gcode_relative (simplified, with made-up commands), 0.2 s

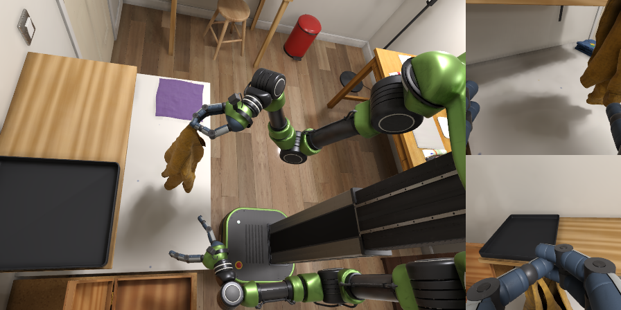R 590 -172 1400, 92 24 -31, 26 -97 0, 0, tips 0 2 140, 12 1 143, -12 4 146. L 556 73 1062, 77 -54 -34, -57 -82 0, 126, tips 0 75 145, 12 -74 147, -12 -74 147. Base. Camera 649 195 2041, -23 -40 -89, -97 -1 25

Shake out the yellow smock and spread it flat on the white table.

G4 P0
